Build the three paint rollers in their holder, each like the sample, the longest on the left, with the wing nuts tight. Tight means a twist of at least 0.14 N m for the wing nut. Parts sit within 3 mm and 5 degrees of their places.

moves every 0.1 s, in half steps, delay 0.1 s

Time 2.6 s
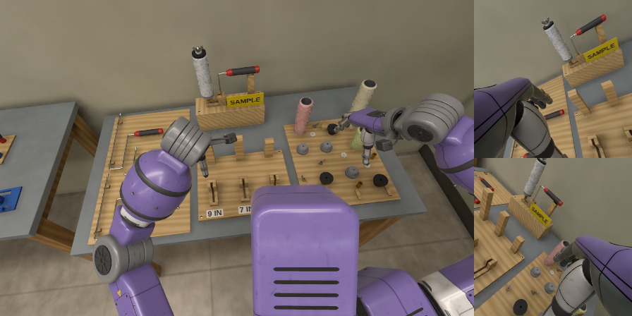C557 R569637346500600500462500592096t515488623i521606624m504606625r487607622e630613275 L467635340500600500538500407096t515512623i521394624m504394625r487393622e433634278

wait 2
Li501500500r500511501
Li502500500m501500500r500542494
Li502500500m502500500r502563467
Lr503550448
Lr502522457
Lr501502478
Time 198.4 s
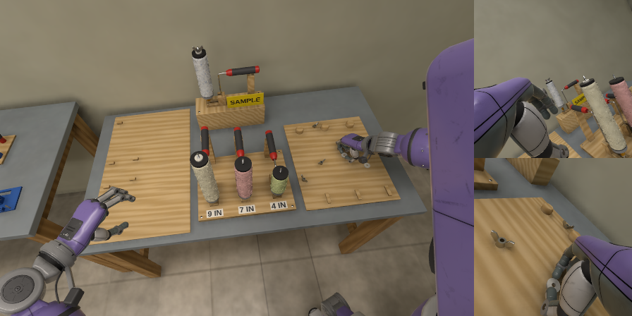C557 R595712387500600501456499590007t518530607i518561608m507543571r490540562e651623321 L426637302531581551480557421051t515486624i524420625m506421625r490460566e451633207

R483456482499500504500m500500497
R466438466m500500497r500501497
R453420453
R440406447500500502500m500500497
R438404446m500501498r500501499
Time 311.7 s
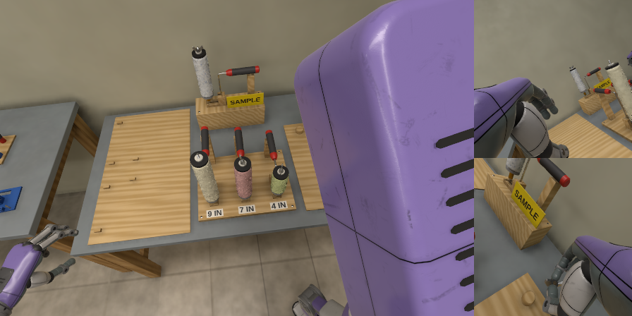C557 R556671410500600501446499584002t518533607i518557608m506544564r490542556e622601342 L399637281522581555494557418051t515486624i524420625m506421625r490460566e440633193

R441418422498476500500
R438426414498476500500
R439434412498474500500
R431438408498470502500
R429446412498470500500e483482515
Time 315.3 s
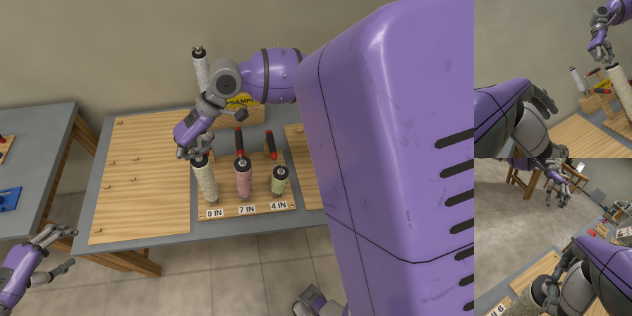C557 R467634338498600496410496456002t518533607i518557608m506544563r490542556e562593353 L399637281522581555494557418051t515486624i524420625m506421625r490460566e440633193

hold
R500500500
hold
Rt500503498i501493495m500501499r500501500
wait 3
Rt500503499
R500500502t500502499i501497498
Rt500499500i500501500
hold
Rt500498500i500502500
Rt500497500i500502500
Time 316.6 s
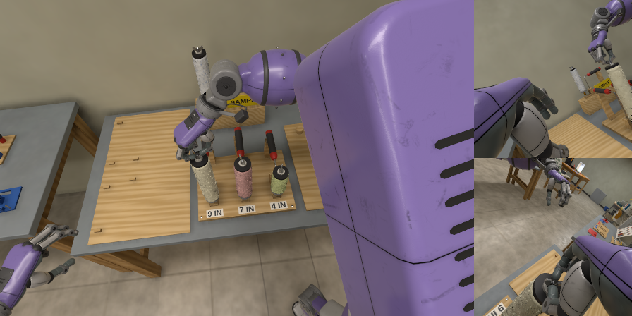C557 R467635338498600496410496456005t518532606i518558608m506545562r490543556e562593353 L399637281522581555494557418051t515486624i524420625m506421625r490460566e440633193

Ri500503500
Rt499500500i499503500m500499505r500498504
Rt500501500m500498507r500499505
R502498500503512495500m500498508r500499505
R502496502512532484500m500500506r500499505
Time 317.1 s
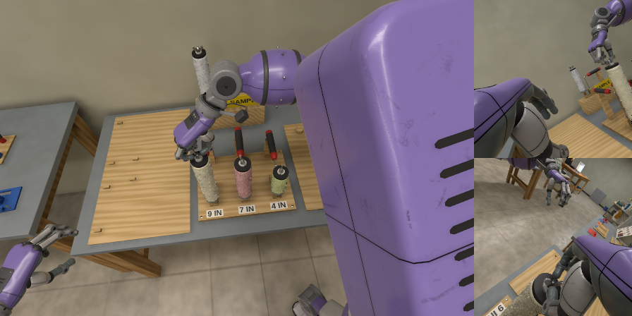C557 R467635338498600496410497457007t517531606i518562608m506543568r490542560e562593353 L399637281522581555494557418051t515486624i524420625m506421625r490460566e440633193

R502494502513558478500m500501505r500499505
R502494500507582475500m500500502
R502496500502598482500m500500502e479440483
R502496500498606489500
R502498500499604496500
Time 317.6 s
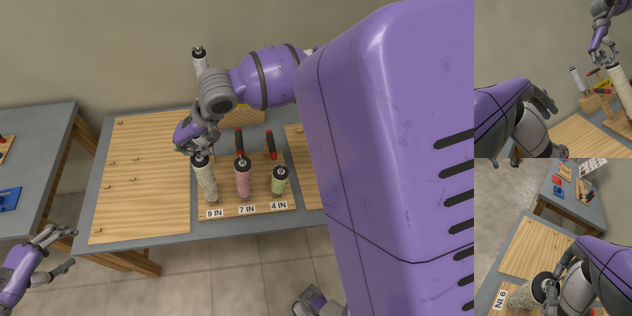C557 R468634338516599496404516523007t517531607i518562608m506543574r490541565e558581350 L399638281522581555494557418051t515486624i524420625m506421625r490460566e440633193

R502498500500604500500t500501500i500500499e468460477
R502500498500604500500
R502500498500606500500
R501500496500606500500t501501499e440482465
R501500496500604500500i500499500
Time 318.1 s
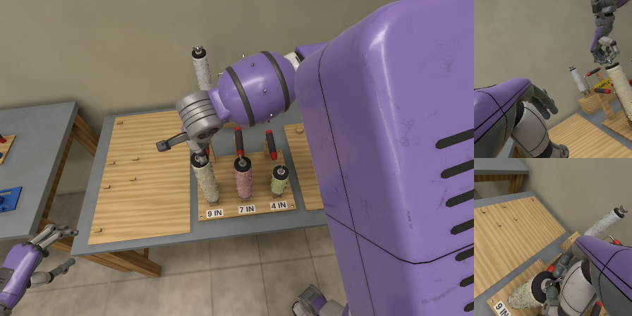C557 R469634338506598484466517592008t517531607i518563608m506543574r490541565e549572344 L399637281522581555494557418051t515486624i524420625m506421625r490460566e440633193

R501500496500604500500
R499500496498604500500t501502499e438506463
R498498498498548500500
R498496500500462500500i500499499
R502492502500404500500e553492531
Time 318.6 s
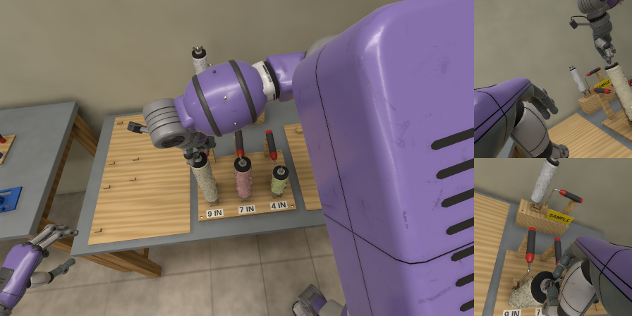C557 R468634337494598483530518594006t517532606i518563608m506543574r490541565e536571336 L399638281522581555495557418051t515486624i524420625m506421625r490460566e440633193

R502488502500384500500i500499500e568492537
R500486502500382500500t500499501i500500501e568502537
R498488502500384500500e566516536
R496490501500384500500e555526532
R498490502500382500500e545534528
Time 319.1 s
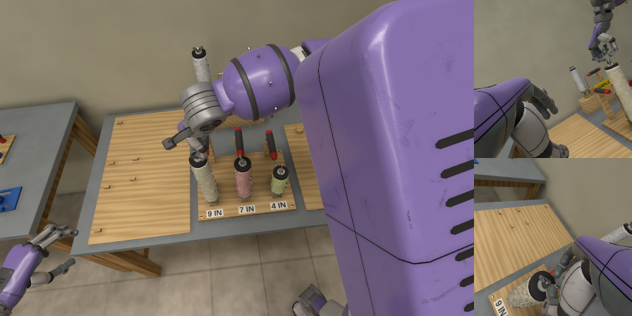C557 R468630338514598489426518565006t518532607i518562608m506543574r490541565e554572346 L399637281522581555495557418051t515486624i524420625m506421625r490460566e440633193

R498492502498386502500e530538523
R496496501498386502500e515546517
R496498501500390502500
R496504499500390500500
R496500497500388500500
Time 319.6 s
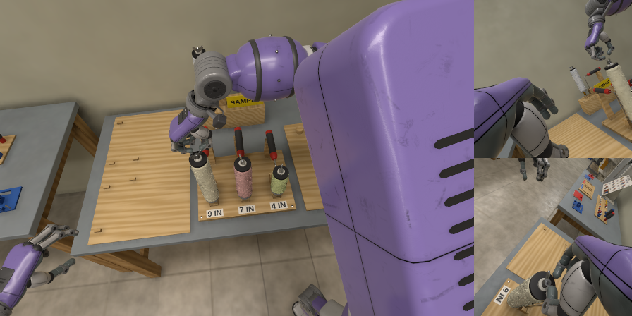C557 R468629339516599506406517470006t518532607i518562608m506543574r490541565e555584350 L399637281522581555494557418051t515486624i524420625m506421625r490460566e440633193

R498502498500386498500e441526481
R498502498500384498500
R499504496500382500500
R499514496500384500500e418508454
R498520498502382498500e416502444
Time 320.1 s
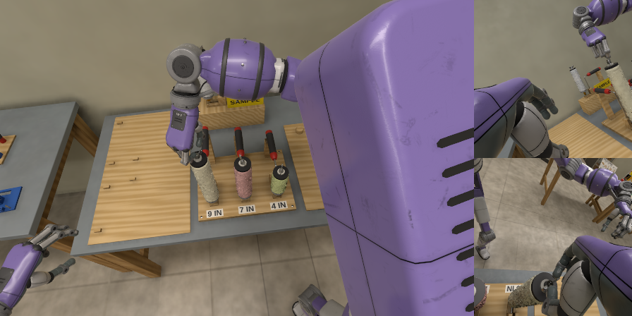C557 R467630338502599516481516403006t518532607i518562608m506543574r490541565e537589342 L399638281522581555494557418051t515486624i524420625m506421625r490460566e440633193

R500522498502426498500e451504463
R500516500502518498500e510506510
R501508504502588498500e560506543
R503504505500612500500e579502551
R501500504500618502500
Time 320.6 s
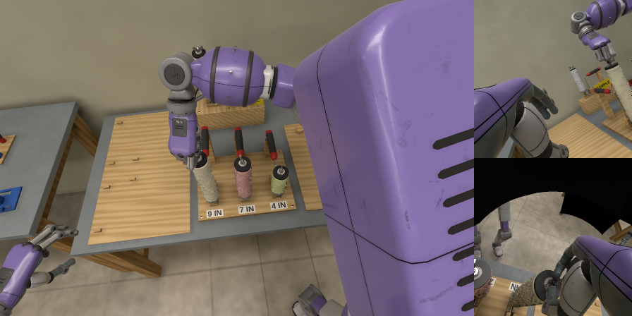C557 R467634338505598517472518406006t518532607i518562608m506543574r490541565e536591342 L399637281522581555494557418051t515486624i524420625m506421625r490460566e440633193

R501500504500616502500
R501500504500614502500e568474525
R501500504500616502500i500499499
R503500505500614502500
R504502503500612502500e521454498
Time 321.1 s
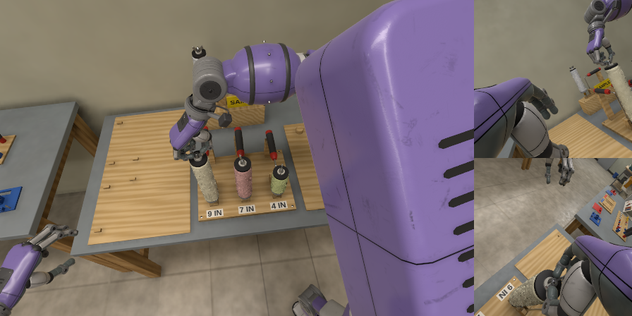C557 R468634338518598502402518488007t517531607i518562607m506543574r490541565e556584350 L399637281522581555494557418051t515486624i524420625m506421625r490460566e440633193

R502500502500610502500
R502500500500612502500t500501499
R502500500500616502500i499500501
R502500500500616502500e455466472
R500500498500602500500
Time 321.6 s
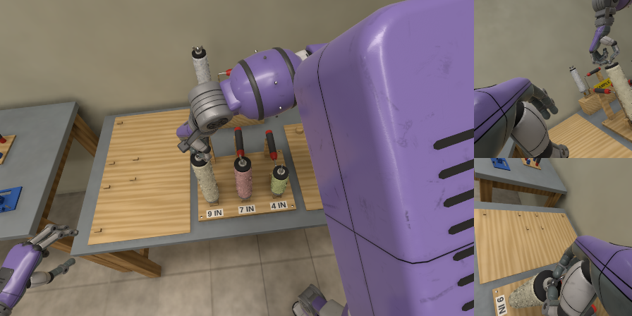C557 R469634338510598485441518579007t517531606i518562608m506543574r490541565e551573346 L399637281522581555494557418051t515486624i524420625m506421625r490460566e440633193

R500500498502558500500
R500500500500518500500
hold
hold
hold
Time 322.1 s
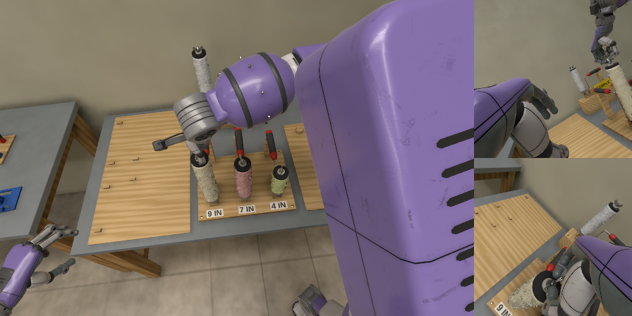C557 R468634338506598484464517592007t517531606i518562608m506543574r490541565e548572343 L400637281522581555494557418051t515486624i524420625m506421625r490460566e440633193

R498500498500548498500t501501499e467494481
R501500496500596498500
R501500496500614500500i500500499e433498459
R501500496502600500500
R500498500502520498500
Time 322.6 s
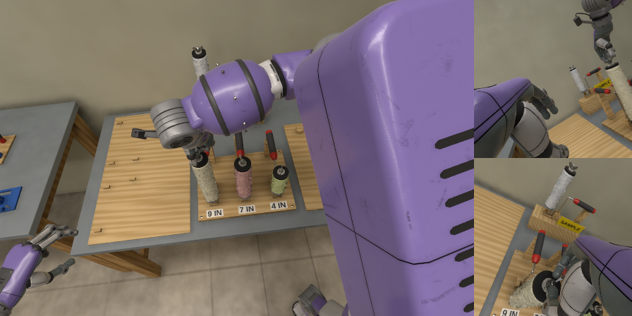C557 R468634337495598483527518595007t517531606i518563608m506543574r490541565e538571338 L399637281522581555494557418051t515486624i524420625m506421625r490460566e440633193

R500494502500434498500t501501500e535492520
R501488504498392500500
R502486502498384500500e570494537
R498486502500382500500t500499500
R496488499500384500500t499499500
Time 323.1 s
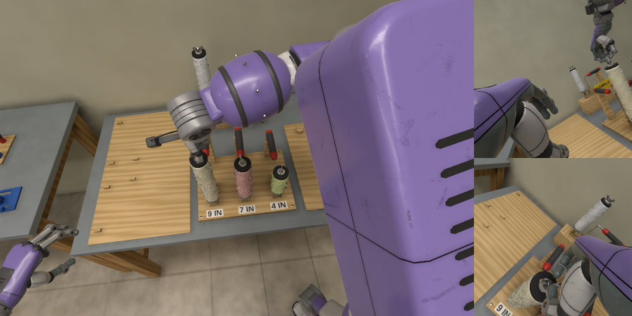C557 R468631338509598485452518586006t518532606i518563607m506543574r490541565e549571344 L399637281522581555494557418051t515486624i524420625m506421625r490460566e440633193

R498490500498384500500e551530531
R498492502498386500500e540532525
R498494502500386502500e525536519
R496500499498390500500
R496498499498390500500
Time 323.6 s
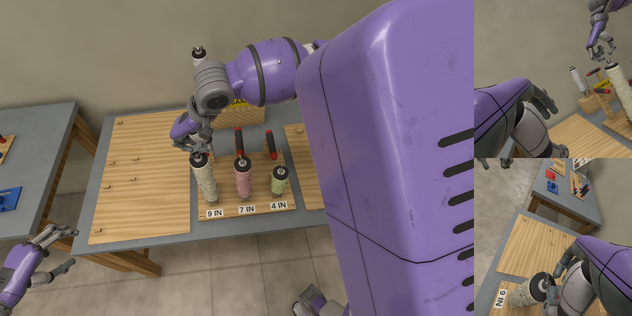C557 R468629338518598500402518502007t517532606i518562607m506543574r490541565e557580349 L400638281522581555495557418051t515486624i524420625m506421625r490460566e440633193

R496498499498388500500
R498502500500388500500e453532488
R498502498500384500500
R496504497500382500500
R499510496500382498500
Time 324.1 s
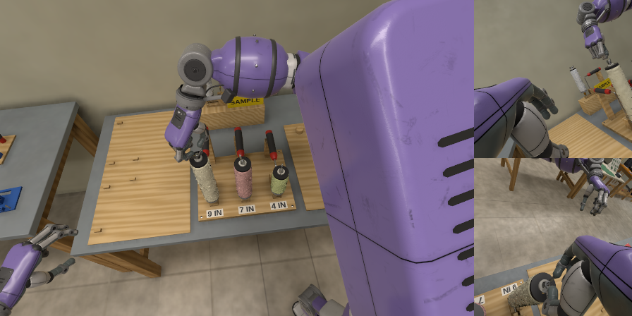C557 R467629338511598514441517421007t517532606i518562607m506543574r490541565e547587347 L399637281521581555494557418051t515486624i524420625m506421625r490460566e440633193

R499516496500382498500e415502447
R501522496500390498500e426500446
R500520500502460498500e472504480
R500512502502550498500e535506526
R503508507502604500500e575506552
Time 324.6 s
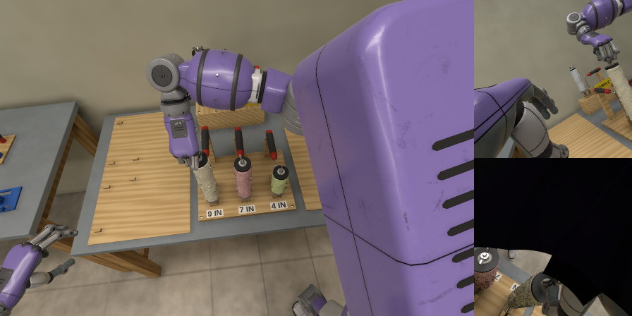C557 R466634338501598517496517402007t517532606i518562607m506543574r490541565e533590339 L399638281522581555495557418051t515486624i524420625m506421625r490460566e440633193

R503502507502618500500e587500551
R501500504502618502500
R502500502500618502500i500499500e573482534
R501500504500618502500
R503500505500612502500t501500501i500499501
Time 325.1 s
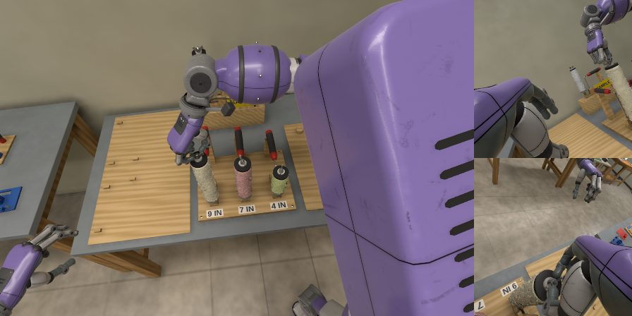C557 R467634338516598509416519449007t517531606i518563607m506543574r490541565e550589349 L399638281522581555495557418051t515486624i524420625m506421625r490460566e440633193

R504500503502608502500e532456503
R502500502502612502500
R502500500500612502500
R502502500500614502500e481458482
R502500500500616502500t501501499
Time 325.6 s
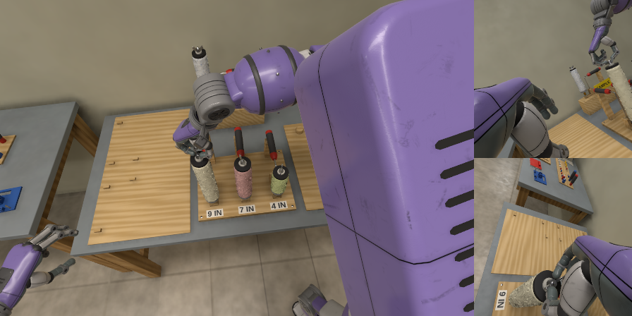C557 R468634338515598490418518554007t517531607i518562608m506543574r490541565e555576348 L399637281522581555494557418051t515486624i524420625m506421625r490460566e440633193

R502500498502616502500
R500500498502618500500e436480464
R500500498500620500500t500502499
R500500498500616500500i499501499e431496459
R501500496500614500500
